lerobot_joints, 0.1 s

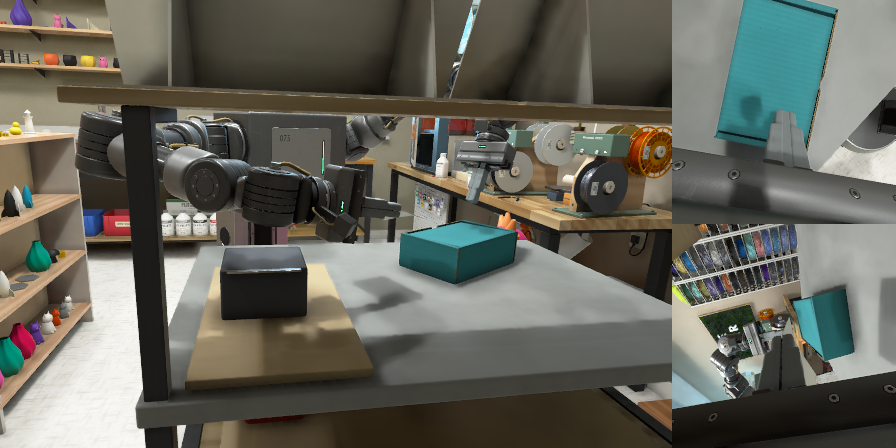R joints 97 55 -108 83 4 47 -3, 653 -250 150, 28 95 -16, -3 -15 -99, 0. L joints 126 12 -130 77 -34 48 -100, 624 69 136, 1 -42 -91, -100 6 -4, 0. Torso joints 612. Base. Camera 1087 -806 289, -69 69 -23, 70 71 3
{"right_j1.pos": 96.9, "right_j2.pos": 55.4, "right_j3.pos": -107.8, "right_j4.pos": 82.9, "right_j5.pos": 4.1, "right_j6.pos": 46.5, "right_j7.pos": -2.6, "right_grip.pos": 0, "left_j1.pos": 125.7, "left_j2.pos": 12.4, "left_j3.pos": -130.1, "left_j4.pos": 76.7, "left_j5.pos": -34.2, "left_j6.pos": 48.2, "left_j7.pos": -99.8, "left_grip.pos": 0, "t1.pos": 612.0, "forward.pos": 0.0, "left.pos": 0.0, "turn_left.pos": 0.0}

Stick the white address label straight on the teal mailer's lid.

{"right_j1.pos": 94.8, "right_j2.pos": 47.8, "right_j3.pos": -105.7, "right_j4.pos": 81.1, "right_j5.pos": 4.1, "right_j6.pos": 45.0, "right_j7.pos": -2.4, "right_grip.pos": 0, "left_j1.pos": 125.8, "left_j2.pos": 12.4, "left_j3.pos": -130.1, "left_j4.pos": 76.7, "left_j5.pos": -34.2, "left_j6.pos": 48.3, "left_j7.pos": -99.8, "left_grip.pos": 0, "t1.pos": 611.7, "forward.pos": 0.0, "left.pos": 0.0, "turn_left.pos": 0.0}
